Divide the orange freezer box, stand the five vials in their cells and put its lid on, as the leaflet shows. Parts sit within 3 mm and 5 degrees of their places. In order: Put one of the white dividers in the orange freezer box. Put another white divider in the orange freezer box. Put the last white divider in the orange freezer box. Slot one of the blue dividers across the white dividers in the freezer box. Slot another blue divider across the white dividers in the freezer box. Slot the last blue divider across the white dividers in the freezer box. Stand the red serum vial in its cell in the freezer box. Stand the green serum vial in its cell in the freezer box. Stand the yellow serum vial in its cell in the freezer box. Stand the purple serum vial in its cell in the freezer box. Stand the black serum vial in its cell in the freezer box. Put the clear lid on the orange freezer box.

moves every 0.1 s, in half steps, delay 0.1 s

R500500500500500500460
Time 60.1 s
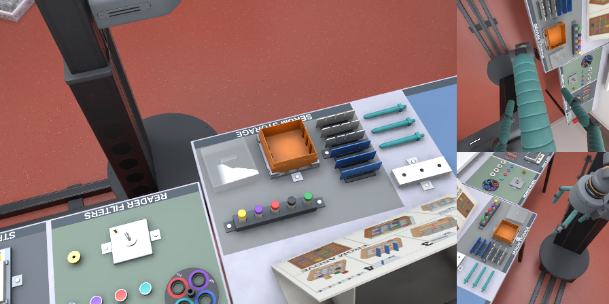C557 R511648459497597474563482424128e467553506

R511504497500504500460
R528510494499512499460
R551524488497522497460
R570536484494532494460
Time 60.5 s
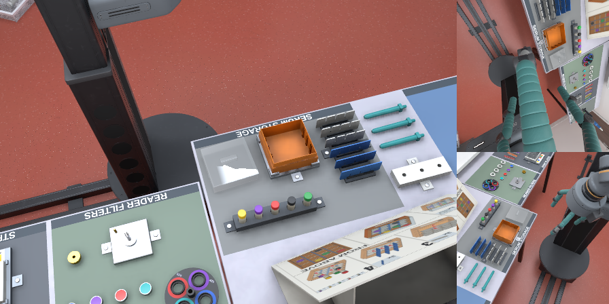C557 R514649458497597474560481422115e470554504

R577546483493538490464
R572548483491540483500
R560548480492540479500
R549548481492540476500
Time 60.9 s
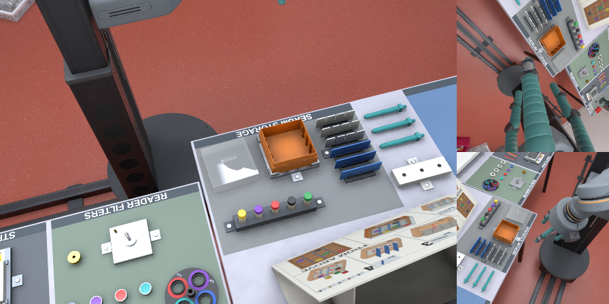C557 R531659454495595470532473409074e486557497

R541550481492538473500
R535548481494536472500
R529548481496536469500
R525548477499534466500
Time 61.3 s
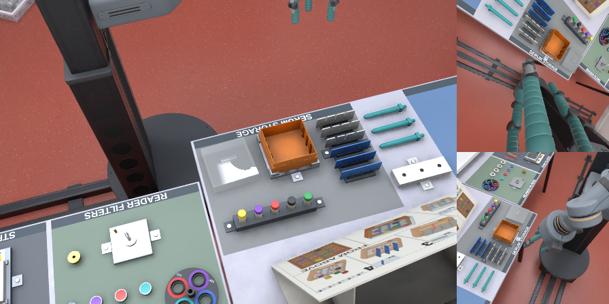C557 R539670450503594466499466406070e495562494

R521548475503530465500
R516546474505528463500
R512542476509524462500
R508538477513520460500
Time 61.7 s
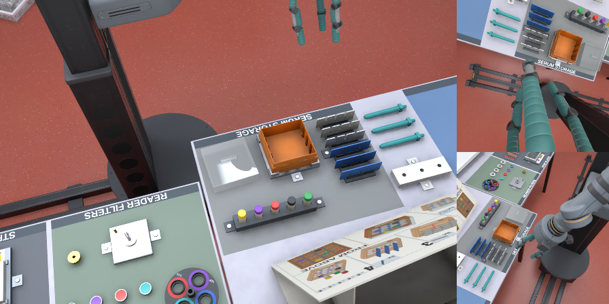C557 R544680445519592466470473409070e496567490

R505532474519518460500
R504528470520518461500
R506522467522516463500
R504518470526516464500
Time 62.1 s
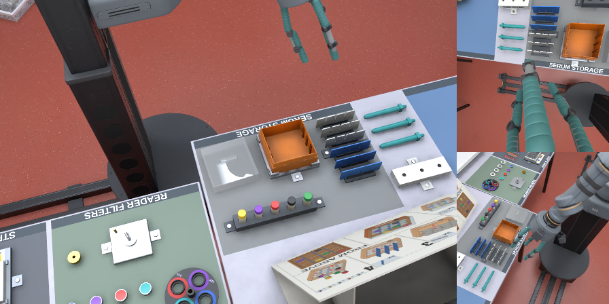C557 R545686440538588473455493411070e492571481

R501512473529516467500
R499508472532514470500
R498502470535514472500
R496498469538516475500
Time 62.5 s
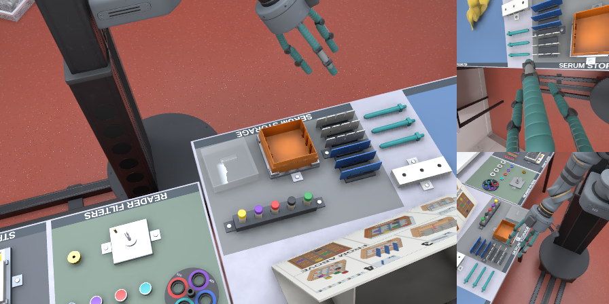C557 R545689433558580486445526420070e492574462

R492494468539516476500
R488492466539516479500
R485488466541514484500
R485484466541514486500
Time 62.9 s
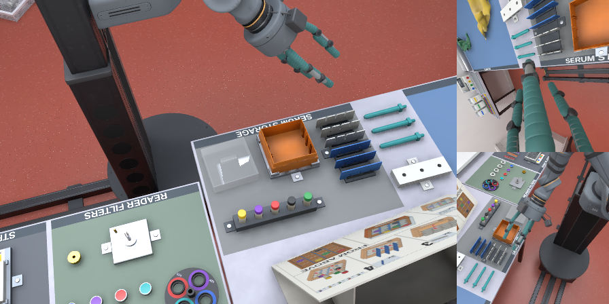C557 R543688426569572500443555439070e489577442

R484482465542516488500
R481482465544516492500
R479482467542514493500
R480482469538512495500
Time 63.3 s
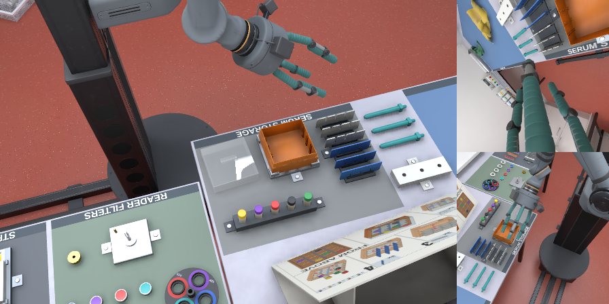C557 R540684418575565514442574466070e483579425

R484486476528510497500e479510464
R491492486518506498500
R498496496
hold
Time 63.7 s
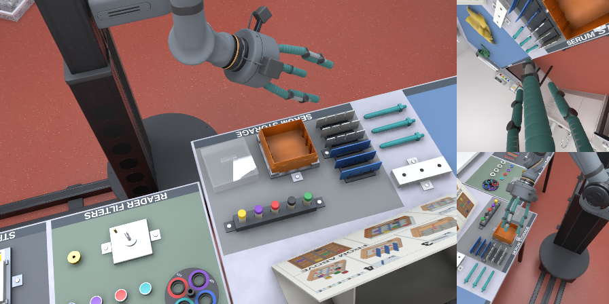C557 R537681414577560521442580484070e479581416

R500500500500502500500
R500500500
R500500500500500500460
R503512500500500500460
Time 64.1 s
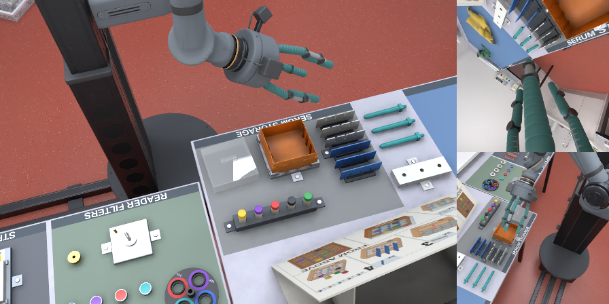C557 R537681414577560521442580485070e479581416

R504528501500500500460
R507544501500500500460
R507552501500500500460
R509556503500500500463
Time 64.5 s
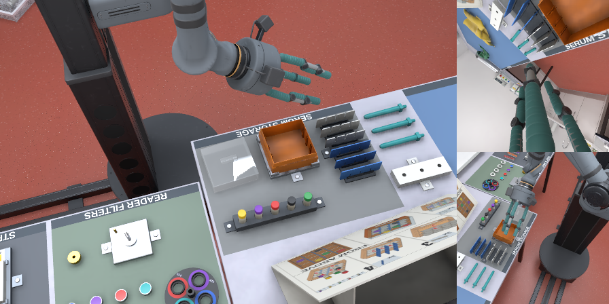C557 R538688414577560521442580485047e480585413

R509556503499502501500
R509556503
R509556503
R507548501
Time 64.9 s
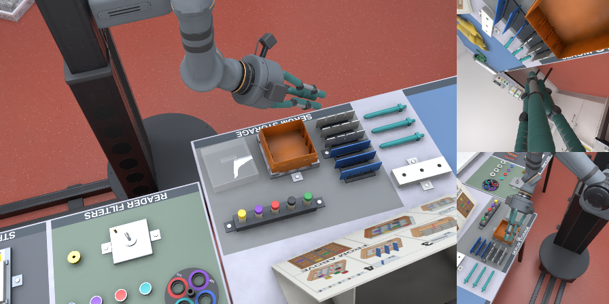C557 R540700415577560520442580485014e481596408

R506538500
R504522501
R501508501
hold
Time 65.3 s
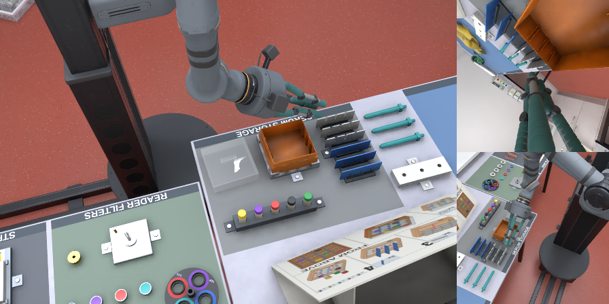C557 R541707415577560520442580485014e483604405

hold
R503502500
R516510504
R531518508
R540526508
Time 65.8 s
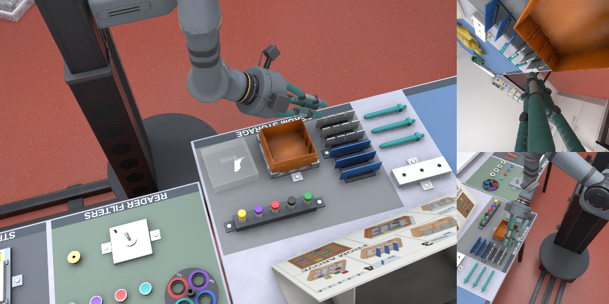C557 R542708415577560520442580485014e484605406

R540530508
R530528506
R519522507
R511520503499502499500
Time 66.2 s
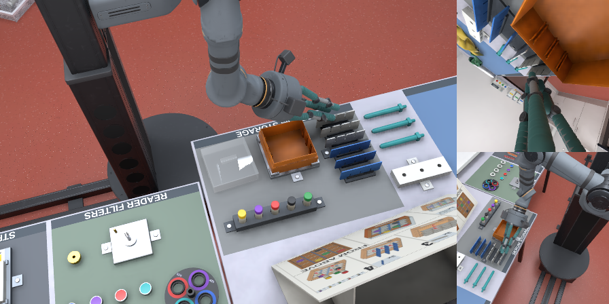C557 R550714417577560521442580485014e492611407

R507518501e506520511
R504512501
R501502501
hold
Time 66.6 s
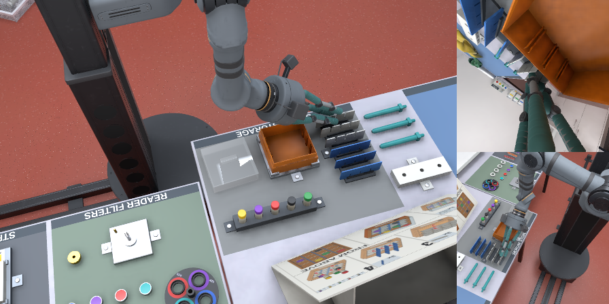C557 R552718418578560520442580485014e493615408

R499500499500500500486
hold
hold
hold
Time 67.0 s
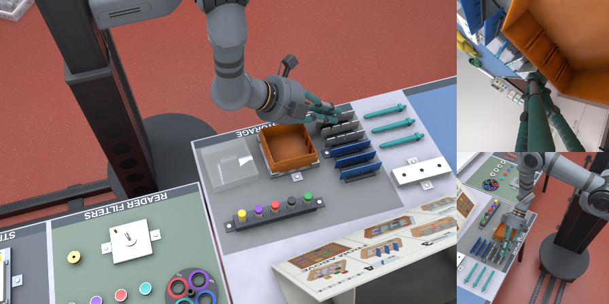C557 R552718418578560520442580485009e493615408

hold
hold
hold
hold
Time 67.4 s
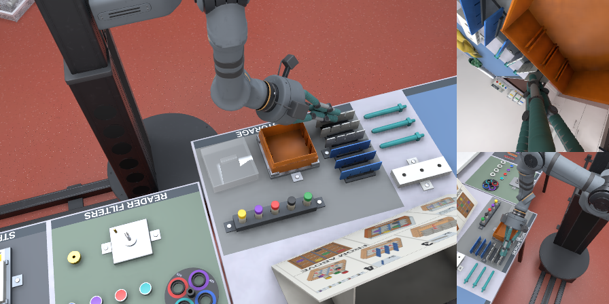C557 R552718418578560520442580485003e493615408

R500482500
R500462500
R497436497
R490424493
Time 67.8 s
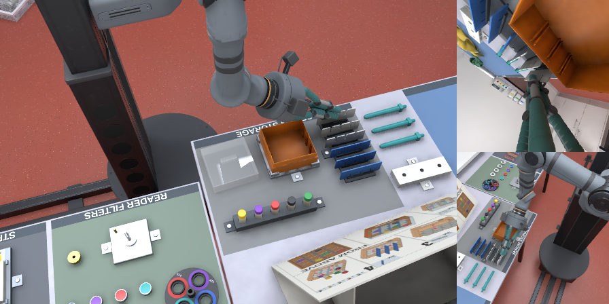C557 R552714417578560519442580485003e493611409

R465444470
R439476445
R425496431501498499500e432504452
R422502431e433506455
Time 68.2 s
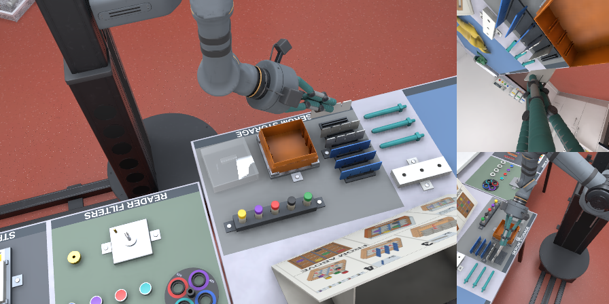C557 R545702411578560519442580484003e486600407

R422502434e434510456
R428504437e440510459
R442508448e454512470
R462510464500500500500
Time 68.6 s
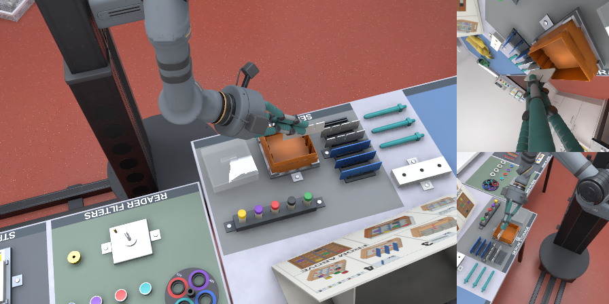C557 R530703399578560520442580484003e472602397

R483508483
hold
hold
hold
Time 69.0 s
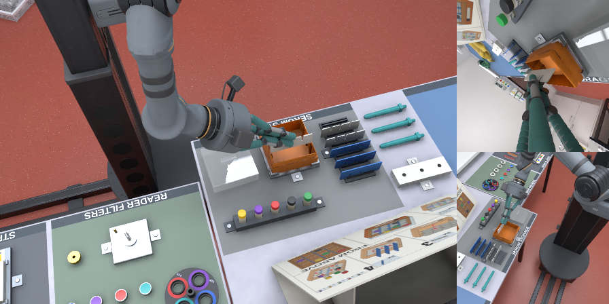C557 R523705392578560520443580484003e467604394

hold
hold
R500504500
R500508500
R500510500
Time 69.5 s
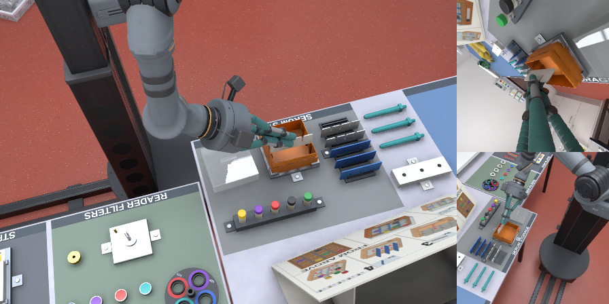C557 R523705392578560520442580484003e467604394

R500512500
R501512501
R500512500
R500510500
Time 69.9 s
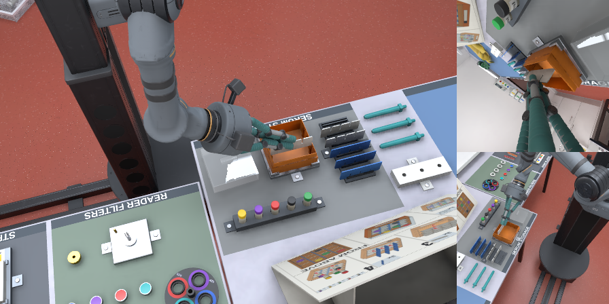C557 R523707392578560520442580484003e467606394

R500512500
R500512500
R500512500
R500510500
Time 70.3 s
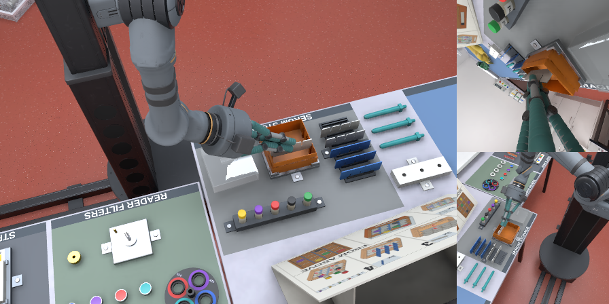C557 R523710392578560520442580484003e467609393

R500510500
R500512500
R500512500
R500512500
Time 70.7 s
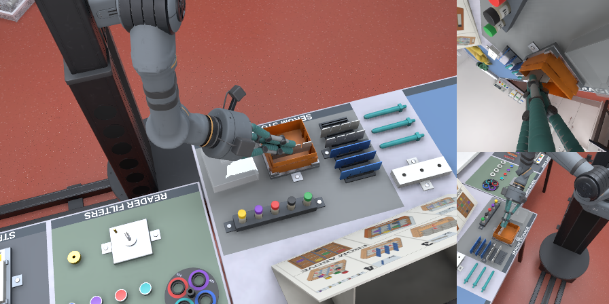C557 R523712392578560520443580484003e467611392

R500512500
R500512500
R500510500500500500510
R500506500500500500507
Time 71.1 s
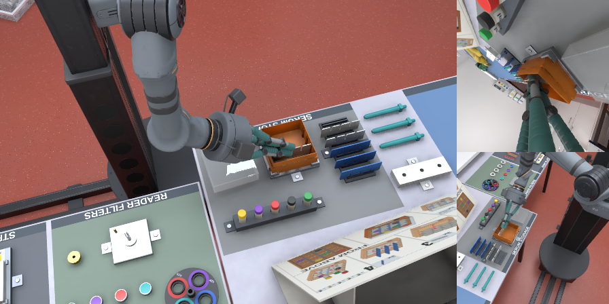C557 R523715392578560520443580484003e467613392

hold
hold
hold
hold
R496482499
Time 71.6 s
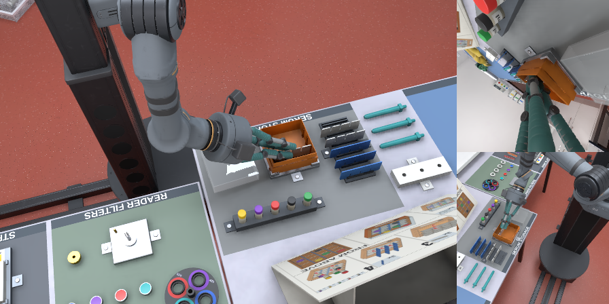C557 R523715392578560520443580484009e467614391

R496464499500500500505
R509456511
R527458526
R550476540e542476532
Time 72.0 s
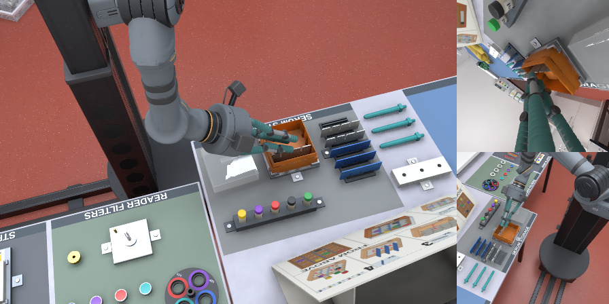C557 R524708394578560520442580484014e467608393

R565496548e555492536
R570504551e559502534
R562504545e553502531
R543504533
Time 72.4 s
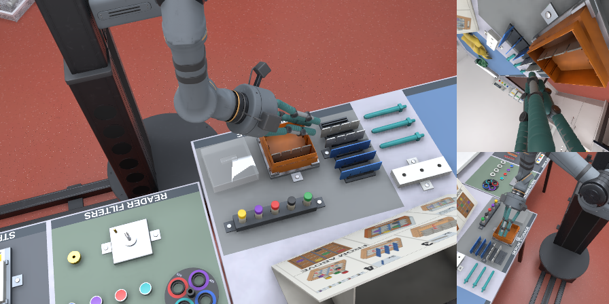C557 R538707404577560520442580484014e478605400

R526502519
R512500508
hold
R500500500
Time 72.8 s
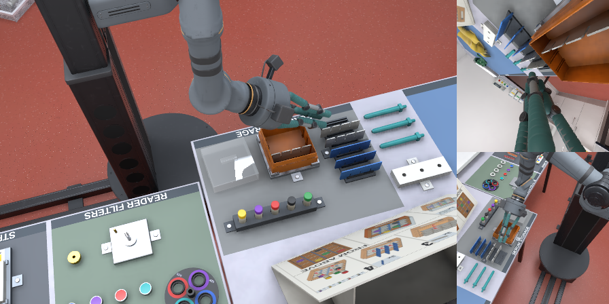C557 R543707407578560520442580484014e484605404

hold
R503502500
R516510504
R531518508
R540526510501500501500
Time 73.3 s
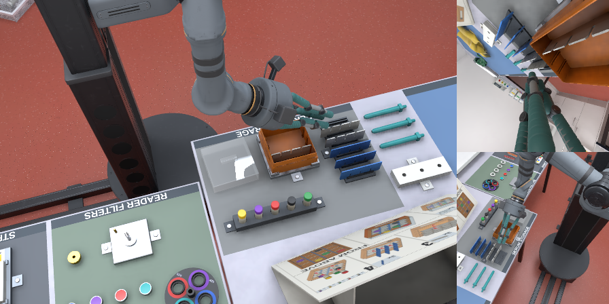C557 R545708408578559520443580484014e485606404

R538530509
R528528508
R517524505
R511520503
